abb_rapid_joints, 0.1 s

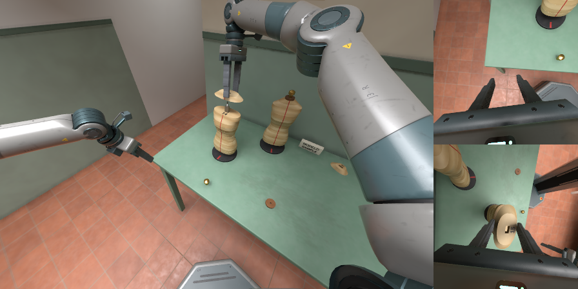R joints 111 7 -117 39 -48 105 159, 723 -119 373, -27 5 -96, -73 64 24, 64. L joints 90 60 -97 122 -106 67 37, 583 273 167, 31 -17 -94, -48 -88 0, 62. Torso joints 699. Base. Camera 138 -5 666, 70 -7 -71, -9 -100 0
T_ROB_R: MoveAbsJ [111.2,7.2,-117.0,39.0,-48.3,104.6,159.0], vmax, fine, tool0;
T_ROB_R: g_MoveTo 63.6;
T_ROB_L: MoveAbsJ [90.2,60.2,-97.5,122.1,-106.4,66.8,36.9], vmax, fine, tool0;
T_ROB_L: g_MoveTo 62.0;
Set_torso [698.7];
Set_base [0.0,0.0,0.0];

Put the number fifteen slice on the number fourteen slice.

T_ROB_R: MoveAbsJ [110.5,7.3,-117.2,39.5,-48.9,103.3,159.2], vmax, fine, tool0;
T_ROB_R: g_MoveTo 59.8;
T_ROB_L: MoveAbsJ [90.3,60.2,-97.5,122.2,-106.4,66.8,36.9], vmax, fine, tool0;
Set_base [-0.1,0.1,0.0];
